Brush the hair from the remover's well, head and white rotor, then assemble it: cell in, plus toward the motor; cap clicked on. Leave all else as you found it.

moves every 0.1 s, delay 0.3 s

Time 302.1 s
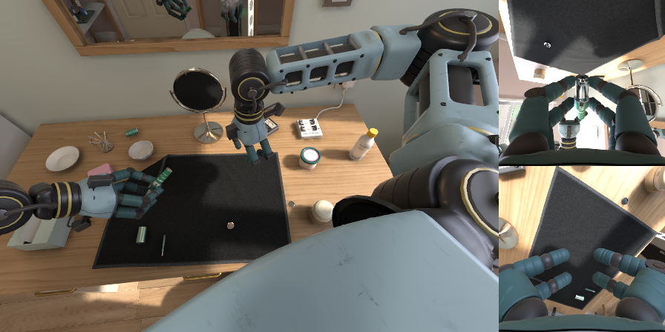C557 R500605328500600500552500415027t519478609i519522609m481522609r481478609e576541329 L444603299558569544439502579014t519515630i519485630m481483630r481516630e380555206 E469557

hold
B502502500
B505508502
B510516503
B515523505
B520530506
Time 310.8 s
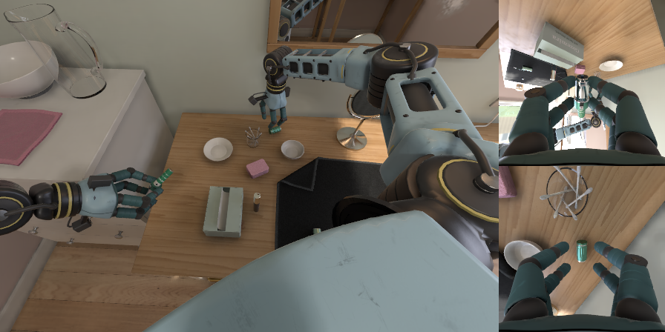C557 R519635389500600500459500591034t519475631i519525631m481526631r481474631e567554334 L444604299557569545437502578014t519515630i519485630m481483630r481516630e381556205 E469557

hold
hold
hold
hold
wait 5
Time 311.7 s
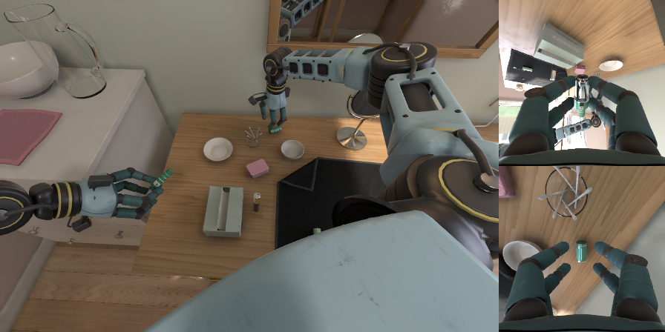C557 R519635389500600500459500591034t519475631i519525631m481526631r481474631e567554335 L444604299557569544437502578014t519515630i519485630m481483630r481516630e381556205 E469557

hold
hold
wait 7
R499517498500502501500m500499500r500501500
R497534497500504501500
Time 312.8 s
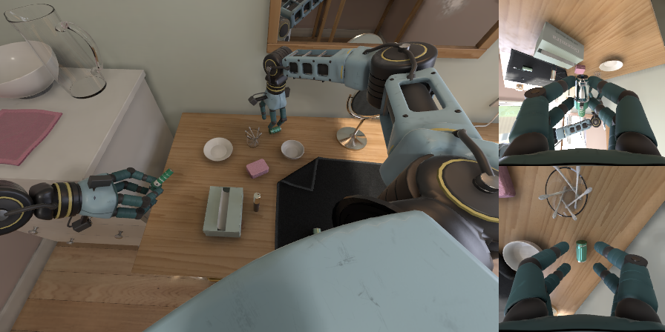C557 R519635389500600500459500591034t519475631i519525631m481526631r481474631e567554335 L444604299557569544437502578014t519515630i519485630m481483630r481516630e381556205 E469557

R497541497
R498534497
R500522498500501500500
R500513498t500506500i500495500m500495500r500505500
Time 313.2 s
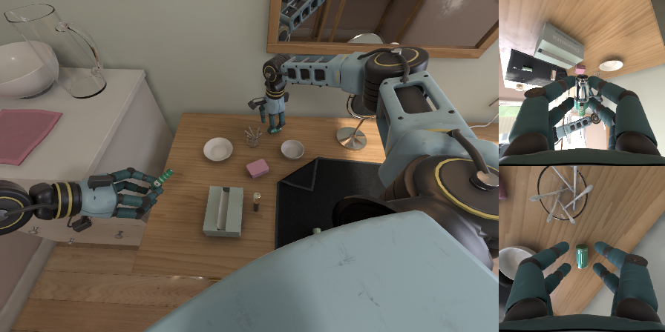C557 R518642389500600500461500592034t519475631i519525631m481525631r481475631e565556335 L444604299557569545437502578014t519515630i519485630m481483630r481516630e381556205 E469557

R501506499
Rt500506500i500495500m500495500r500505500
Rt500504500i500495500m500495500r500505500
Rt500505498i500494498m500494498r500505498
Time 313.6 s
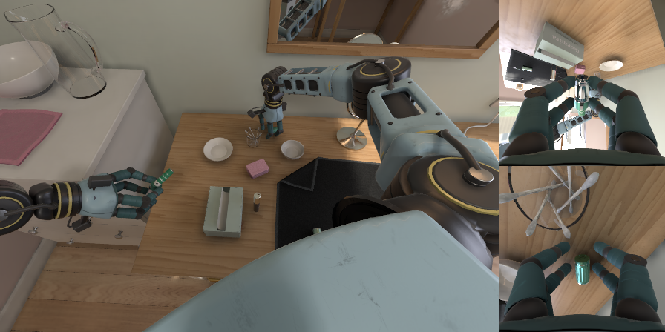C557 R518650388500600500463500593027t519479632i519522631m481522631r481478631e562561335 L444604299557569545437502578014t519515630i519485630m481483630r481516630e381556205 E469557

R500499499t500501500i500497500m500498500r500502500
Rt500505500i500496500m500499500r500499500
Rm500500501
Rt500505500i500496500m500499500
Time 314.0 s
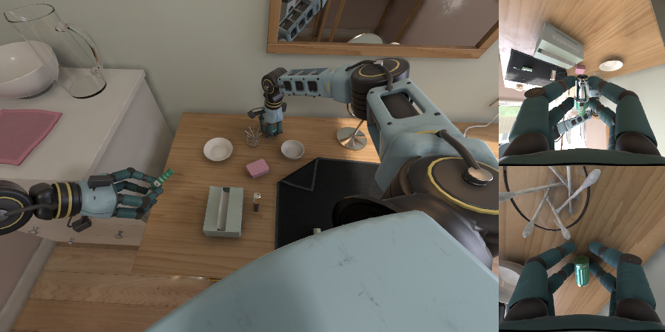C557 R518650389500600500462500593017t519484631i519517630m481518631r481481631e562561335 L444604299557569545437502578014t519515630i519485630m481483630r481516630e381556205 E469557

Rt500505500i500496500m500500499
Rt500505500i500496500m500500499
Rt500505500i500496500
Rt500505500i500496500
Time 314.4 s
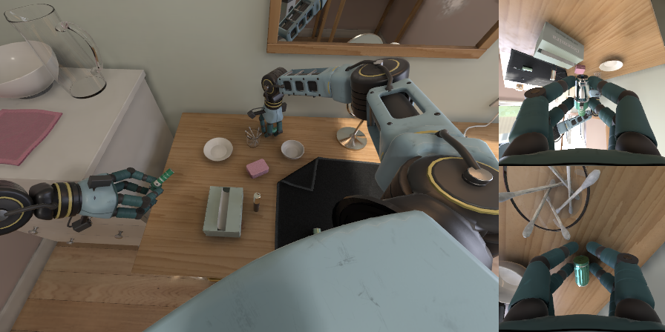C557 R518650389500600500463500593009t519488631i519514631m481519632r481480631e562561335 L444604299557569545437502578014t519515630i519485630m481483630r481516630e381556205 E469557

Ri500496500
Ri500496500
Ri500495500
Rt500504498i500496498m500496499r500504499
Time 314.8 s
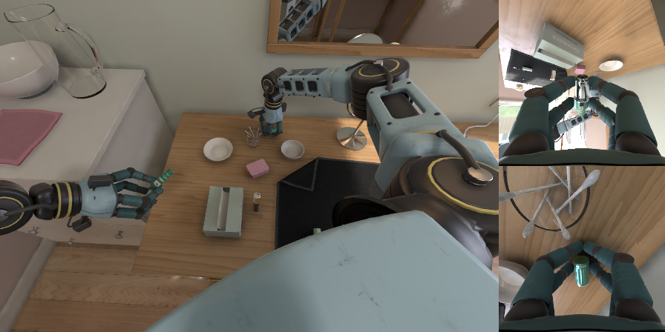C557 R518650389500600500463500593000t519495631i519509631m481519631r481480631e561561335 L444604299557569545437502578014t519515630i519485630m481483630r481516630e381556205 E469557

Rt500505498i500495498m500495499r500506499
hold
Ri500495498
hold
hold
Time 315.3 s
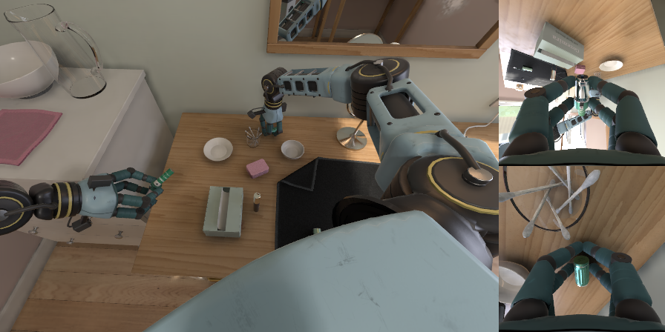C557 R518650389500600500463500593000t519496631i519508631m481518631r481481631e561561335 L444604299557569545437502578014t519515630i519485630m481483630r481516630e381556205 E469557

R500498499i500496498
R500494499
R500484499t500503499
R500470499
R500451498e514477500
R500437497500501500500t500503498i500496498e515471500
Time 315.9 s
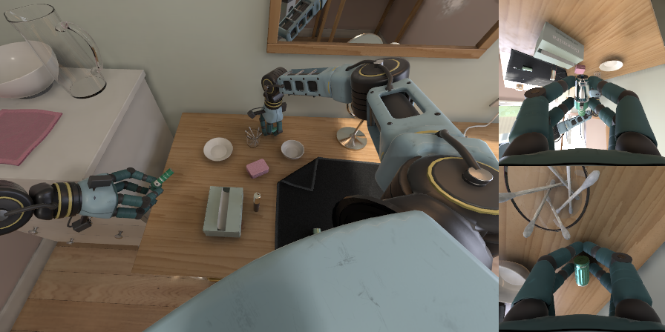C557 R518649389500600500463500593000t519496631i519509631m481518631r481482631e562560335 L444604299557569544437502578014t519515630i519485630m481483630r481516630e381556205 E469557

R497437491500509500500
R494445484500518500500
R489462477499531500500t500502499
R486475471499540500500
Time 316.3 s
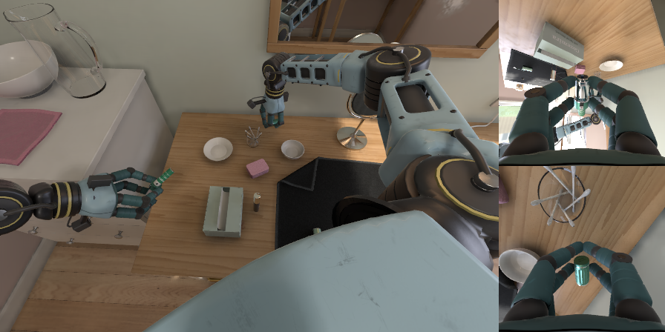C557 R518633388499600500463500593000t519496631i519509631m481518631r481482631e568551334 L444604299557569544437502578014t519515630i519485630m481483630r481516630e381556205 E469557

R484484467499546500500
R484488465499548500500
R483490464499549500500
R483490464499549500500e502495499
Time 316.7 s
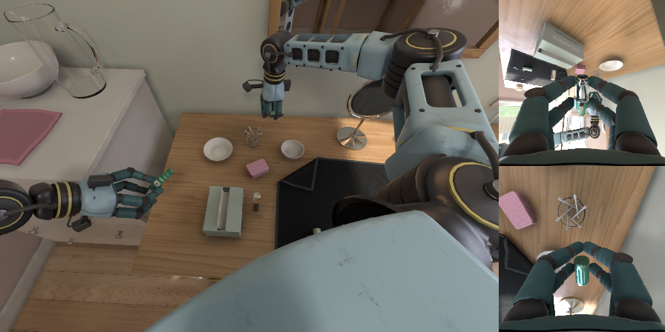C557 R514620381499600500498500600000t519496631i519508631m481518631r481482631e573547333 L444604299557569544437502578014t519515630i519485630m481483630r481516630e381556205 E469557

R483490464499549500500e501492499
R483490464500549500500
R483490464500550500500i500497499
R483490464499550500500t500502499i500497499
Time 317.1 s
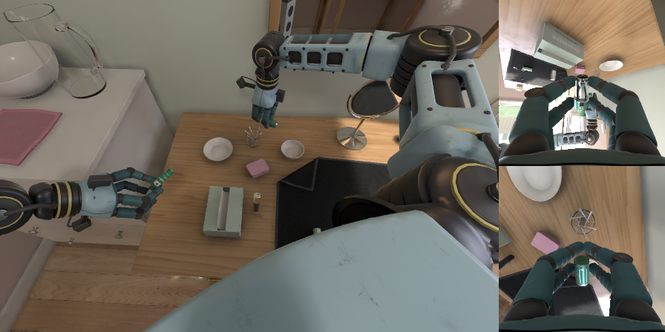C557 R509617371500600500546500589000t519496631i519508631m481518631r481482631e574546332 L444604299557569544437502578014t519515630i519485630m481483630r481516630e381556205 E469557

R483490464499550500500i500497499
R483490464499549500500i500497498
R484490464499549500500
R483490464500549500500
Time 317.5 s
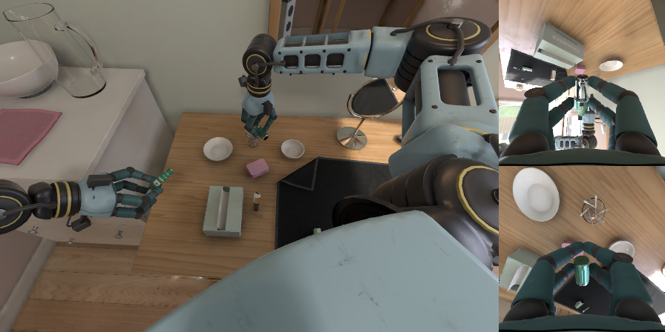C557 R504614359500600501587500550000t519496631i519509631m481518631r481482631e575544332 L444603299557569544437502578014t519515630i519485630m481483630r481516630e381556205 E469557

R483490464500549500500e488492504
R483490464500549500500
R484490465499549500500
R484491465499548501500
